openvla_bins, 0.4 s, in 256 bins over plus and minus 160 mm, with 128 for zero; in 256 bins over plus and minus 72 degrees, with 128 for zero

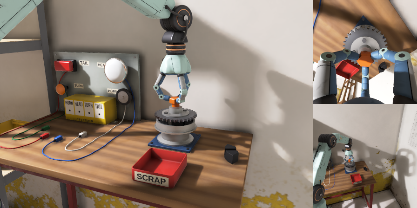R 61 -9 844, 2 96 27, 98 4 -21, 31, tips 0 -23 132, 22 11 132, -19 13 132. Camera 365, -1 -96 -28

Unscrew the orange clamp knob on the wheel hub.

129 128 128 126 41 104 30 128 128 128 128 128 128 128 128 128
